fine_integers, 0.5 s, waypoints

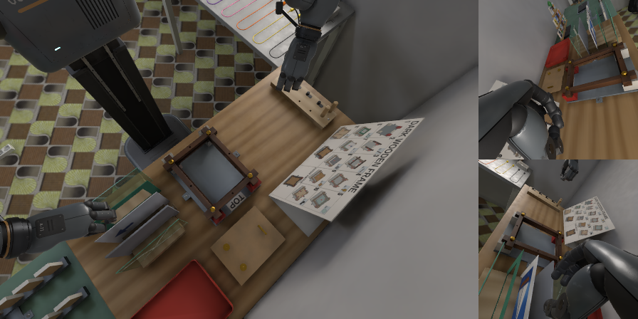R 455 -257 255, 0 1 -100, 34 94 1, 31, tips 17 23 123, 26 70 125, 6 70 124, -13 40 67. L 478 347 247, -1 0 -100, -51 86 0, 0, tips 14 -42 106, 24 -51 109, 6 -44 69, -13 -41 62. Base. Camera 697 -61 805, -23 26 -94, 67 74 4
45475,-25730,25512,-5379,-30940,-176,3056,1683,2332,12342,2565,7029,12460,560,7046,12415,-1309,4024,6726,47754,34681,24655,8346,-30192,31,0,1445,-4166,10613,2424,-5053,10866,560,-4379,6875,-1326,-4077,6168,0,0,0

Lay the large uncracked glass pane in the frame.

45574,-25737,25476,-5378,-30941,-174,3026,1690,2397,12355,2560,7086,12479,560,7053,12412,-1311,4030,6751,47864,34650,24602,8344,-30182,-1,0,1642,-4248,10598,2407,-5057,10820,560,-4379,6865,-1328,-4079,6168,-3027,-1,9
